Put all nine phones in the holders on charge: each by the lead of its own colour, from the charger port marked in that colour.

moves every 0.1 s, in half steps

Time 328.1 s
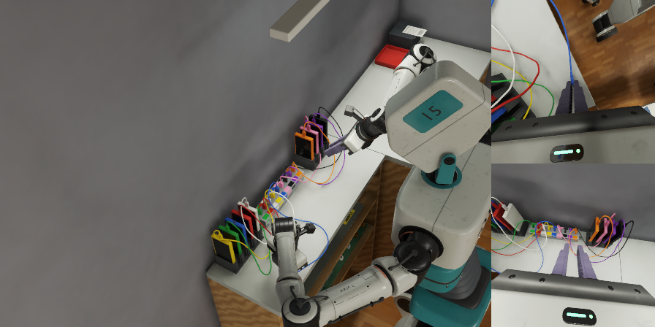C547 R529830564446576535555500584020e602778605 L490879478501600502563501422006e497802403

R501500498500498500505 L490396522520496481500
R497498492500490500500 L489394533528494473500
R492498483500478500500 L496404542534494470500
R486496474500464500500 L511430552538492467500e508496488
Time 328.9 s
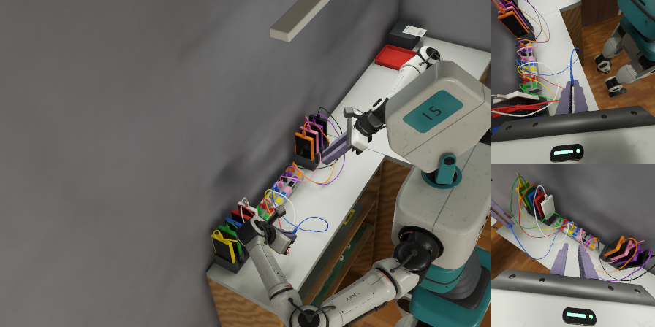C547 R524828554436577508512500599025e609784610 L494852497540578549572506431006e501803396

R483494461500446500500e521518512 L529480560542492462500
R483496461500446500500 L530480558541492464500
R481494460500444500500 L532478559541490464500
R482494458500444500500 L532478559541490464500
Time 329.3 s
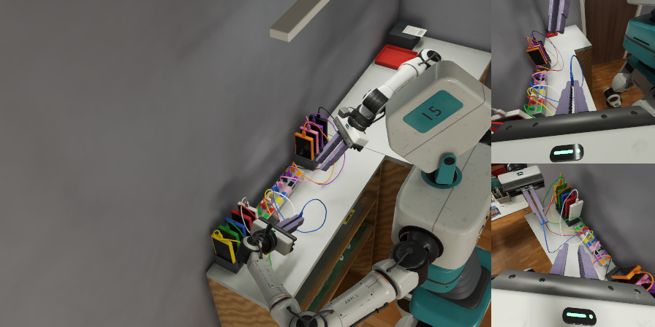C547 R520827544440577479467500594025e611789612 L502847511554542573579505439006e501809396

R482494458500444500500 L530478558541492464500
R481496460499446502500 L527480555538492467500
R481496460499446502500 L526482549534492470500e493536521
R482494458500444500500 L519486535526494477500e494528517
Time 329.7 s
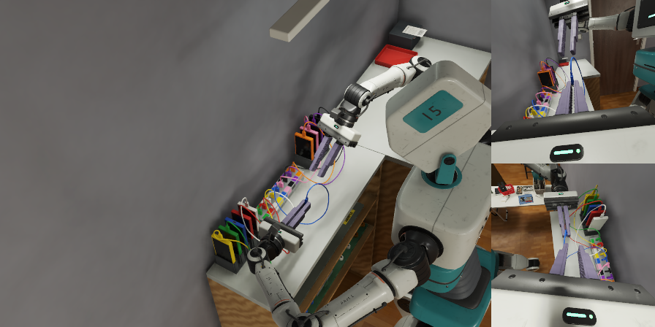C547 R516826535453577456432501573025e605794611 L508843522556507583583501444006e500818399

R482498458500448500500 L511490523517496483500e499528511
R476516456500464500500 L506494511508498493500e500514504
R475534455502480501500
R477538463501492503500 L500500500500500500500
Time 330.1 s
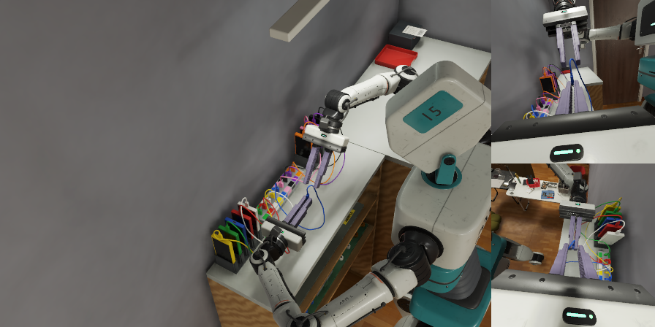C547 R510830526465577446416501555025e593798606 L509842524555500584584500445006e500821401

R480534471
R486532478
R487526481500500500500
R492516488
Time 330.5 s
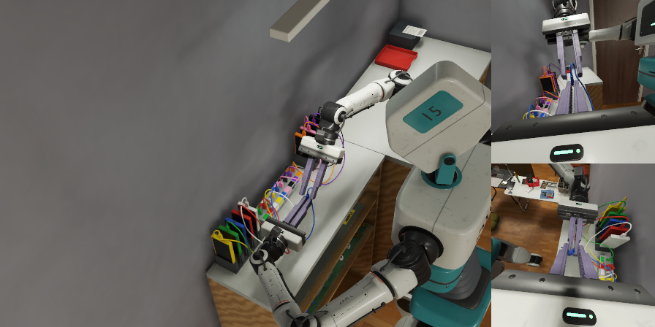C547 R507836521465577446416500555025e589801604 L509842524555500584584500445006e500821401

R498506495500500500475
hold
hold
hold
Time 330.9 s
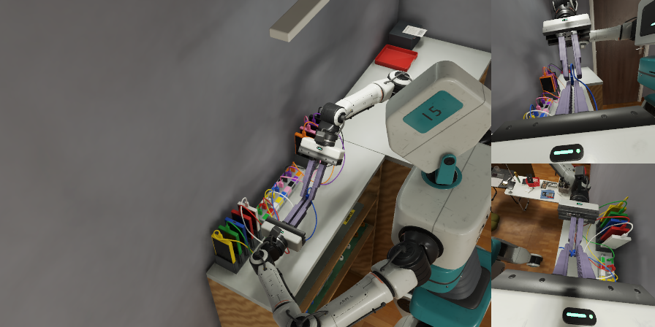C547 R507837521465577446416500555009e588801603 L509842524555500584584500445006e500821401

hold
hold
hold
R500500500
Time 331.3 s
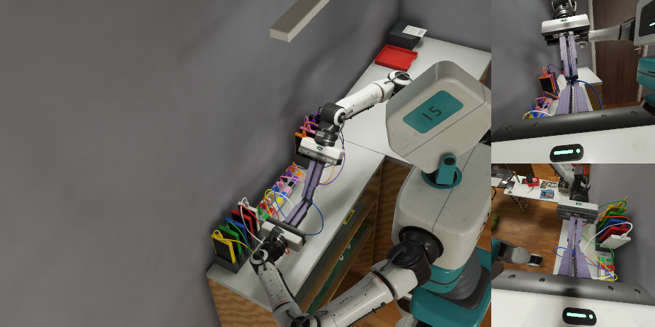C547 R507837521465577446416500555006e588801603 L509842524555500583583500445006e500821401

hold
hold
hold
hold
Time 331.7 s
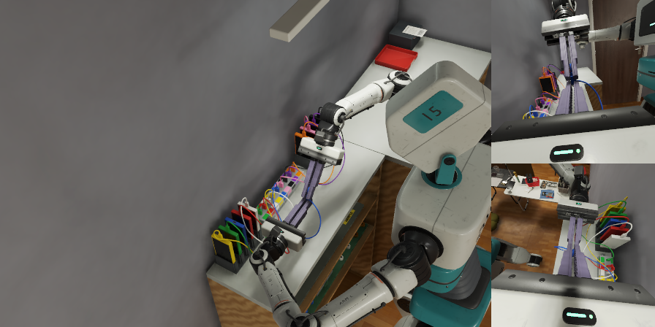C547 R507837521465577446416500555006e588801603 L509842524555500584584500445006e500821401

hold
hold
hold
hold
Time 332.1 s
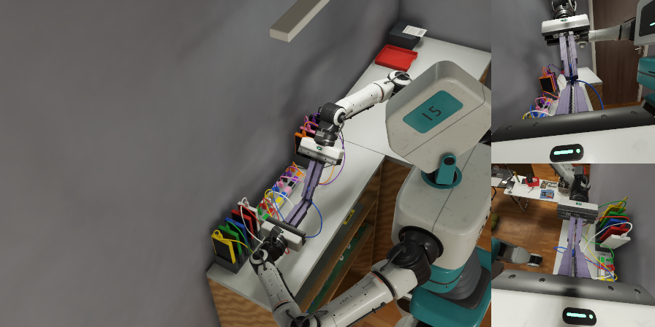C547 R507837521465577446416500555006e588801603 L509842524555500584584500445006e500821401

hold
hold
L500500500500498500513
hold
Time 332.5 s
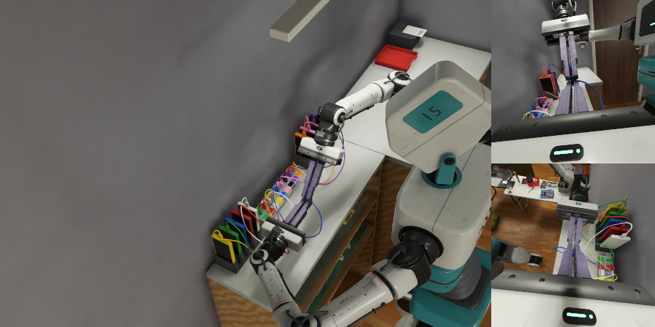C547 R507837521465577446416500555006e588801603 L509842524555500584584500445006e500821401

hold
hold
hold
hold
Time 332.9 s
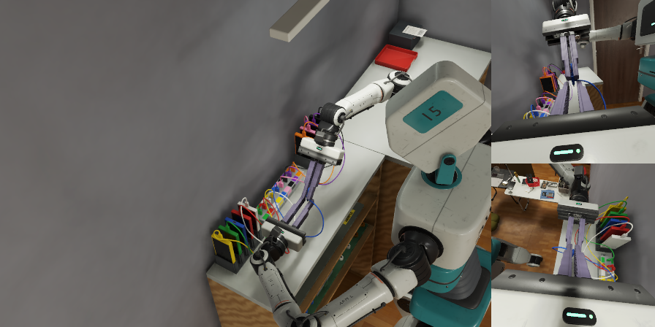C547 R507837521465577446416500555006e588801603 L509842524554500584584500446019e500821401

hold
L495500491
L486500478
R500500500500508500500 L480500471
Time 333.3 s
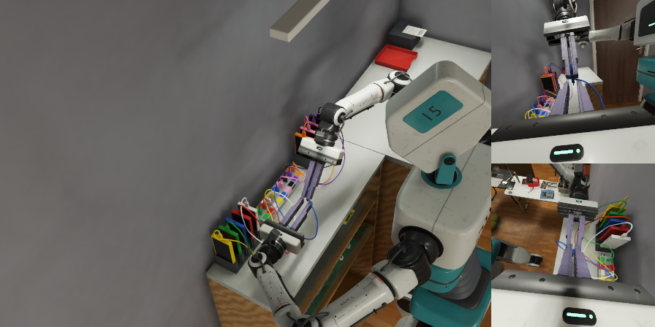C547 R507837521465577446416500555006e588801603 L507842522554500584584500446019e500821400

R500500500500518500500 L482500472
R501500503500530500500 L490500480
R501500503500542500500
R500500504500550500500
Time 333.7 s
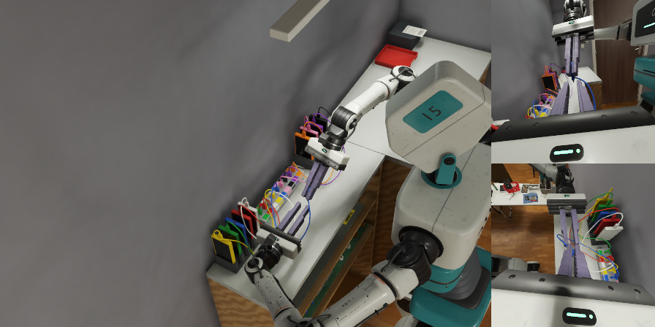C547 R507837522454577455430500572006e591797604 L505842518554500584584500446019e502820397

R500500504500554500500e502450492
R498500504500556500500
R499500502501556498500
R498500504500556500500
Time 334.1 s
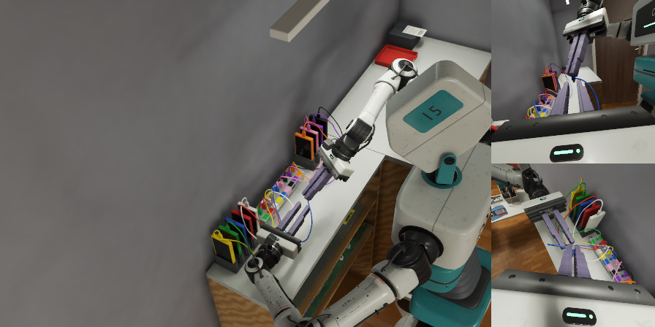C547 R507837522439577480469500595006e588787601 L505842518554500584584500446019e502820398

R498498504500556500500
R500500504498556499500
R500500504498556499500
R499500506500556500500
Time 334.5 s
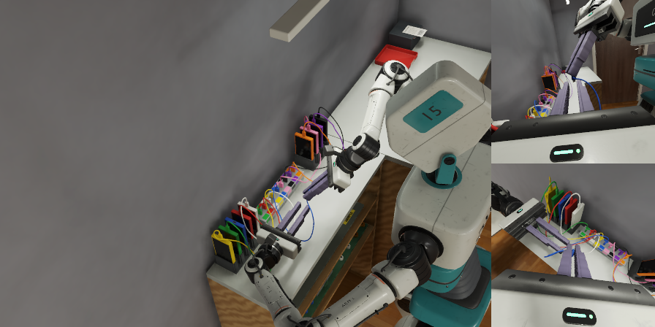C547 R507837523436577503505501600007e579781591 L505842518554500584584500446019e501820398

R497500505500556500500
R498502504500554500500e460474429
R500502504500550500500
R500500504500540500500
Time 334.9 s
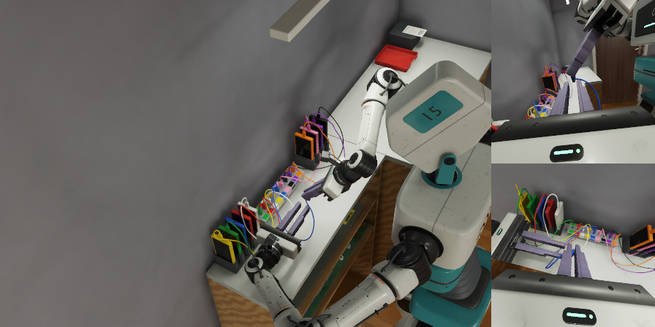C547 R507837524443577530547500588007e571776576 L505842518554500584584500446019e501820398

R499500502500526500500
R500500500500514500500
R500500500500506500500
hold
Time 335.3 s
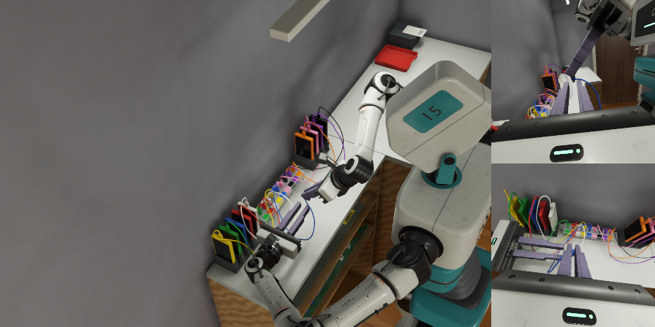C547 R507837524446577535555500583007e568775571 L505842518554500584584500446019e501820398

hold
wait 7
B500500501
B500500509
B500500524
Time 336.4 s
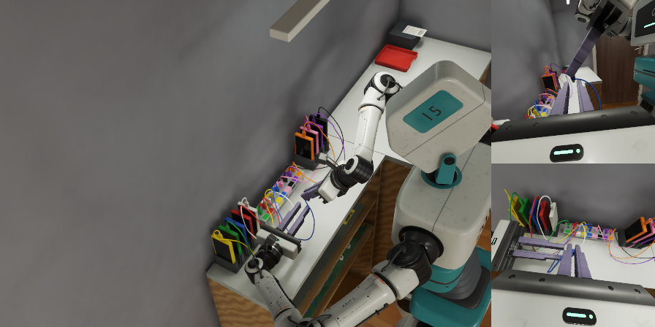C547 R506837524446577535554500584007e567775570 L505842517553500585585500447019e502820397

L499500497 B500500541
R499500497 B500500555
R499500497 L499500497 B500500564
B500500567
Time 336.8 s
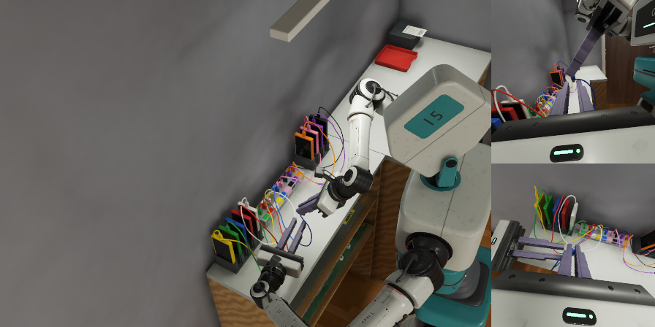C547 R502837510442577527543500590007e554775563 L501842503542500591591500458019e517820381

B500500565
R500500500 L500498500 B500500558
B500500546
B500500531
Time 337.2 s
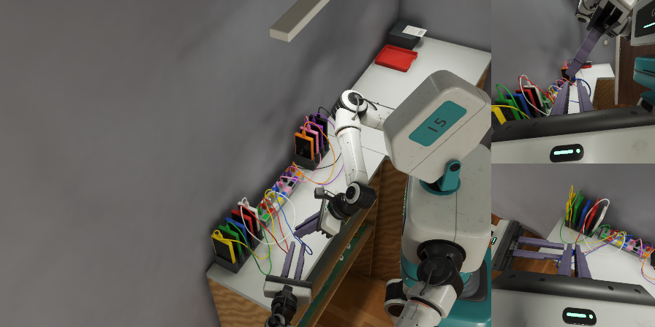C547 R498837487438577515524500597007e541775551 L499842481523500597597500477019e536820366

L501500503 B500500513
R500500504 L500500504
hold
hold
